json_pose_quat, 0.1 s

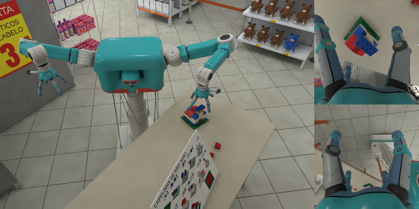R 327 -393 326, 0 0 -100, -70 71 0, 126, tips 0 -73 123, 72 0 123, 0 72 123, -72 0 123. L 325 413 162, 0 -1 -100, 82 57 0, 126, tips 0 72 124, 95 0 110, 0 -72 124, -95 0 110. Base. Camera 1314 167 1137, -71 -1 -70, 2 100 -3
{"right": {"position": [0.327, -0.393, 0.326], "rotation": [0.000, 0.380, -0.925, -0.002], "gripper": 0.126, "thumb": [0.000, -0.073, 0.123], "index": [0.072, 0.000, 0.123], "middle": [0.000, 0.072, 0.123], "ring": [-0.072, 0.000, 0.123]}, "left": {"position": [0.325, 0.413, 0.162], "rotation": [0.003, 0.466, 0.885, -0.001], "gripper": 0.126, "thumb": [0.000, 0.072, 0.124], "index": [0.095, 0.000, 0.110], "middle": [0.000, -0.072, 0.124], "ring": [-0.095, 0.000, 0.110]}, "base": [0.000, 0.000, 0.000]}

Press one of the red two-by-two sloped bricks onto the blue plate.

{"left": {"position": [0.326, 0.413, 0.165], "rotation": [0.003, 0.468, 0.884, -0.001], "thumb": [0.000, 0.068, 0.124], "index": [0.096, 0.000, 0.108], "middle": [0.000, -0.069, 0.123], "ring": [-0.096, 0.000, 0.108]}}
